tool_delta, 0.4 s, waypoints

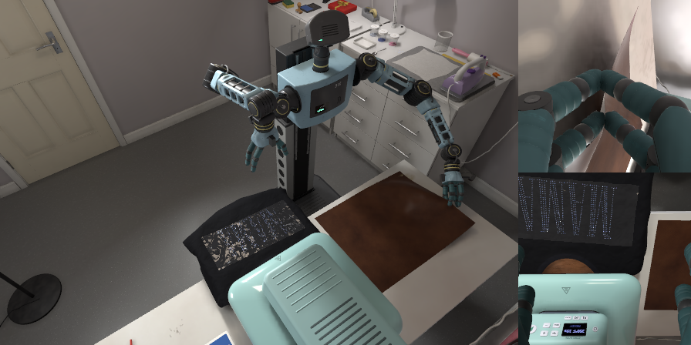R -34 810 793, 0 100 0, 85 0 53, 112, tips 19 -66 131, 19 66 131, -19 66 131, -19 -66 131. L 735 1191 838, -10 50 -86, -5 -87 -50, 0, tips 19 2 131, 19 -7 133, -19 -5 132, -19 6 132. Camera 1991, -6 74 67, 100 7 0

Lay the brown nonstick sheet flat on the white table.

R500500500 L561477499500501500500t500476484i500537473m500534475r500465474
